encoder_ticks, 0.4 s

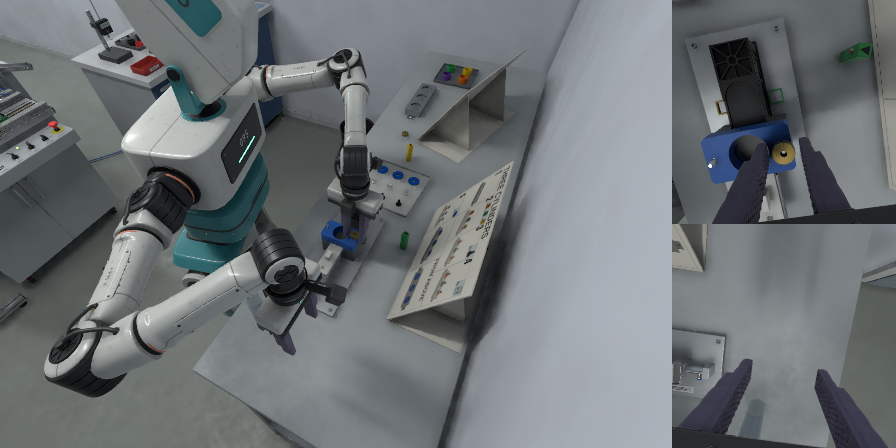R joints 112 75 -92 112 -77 106 54, 380 -371 208, 0 0 -100, -26 -97 0, 72. L joints 104 4 -103 86 -75 80 151, 426 -45 110, 0 0 -100, 95 -31 0, 36. Torso joints 379. Base. Camera 534 -619 872, -17 61 -77, 97 22 -4
3325,2901,1002,3320,1172,3251,2659,72,3236,2093,881,3028,1200,2953,3767,36,379,0,0,2048

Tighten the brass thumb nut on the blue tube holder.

3325,2901,1002,3320,1172,3251,2659,72,3233,2094,884,3028,1198,2957,3738,0,379,0,0,2048
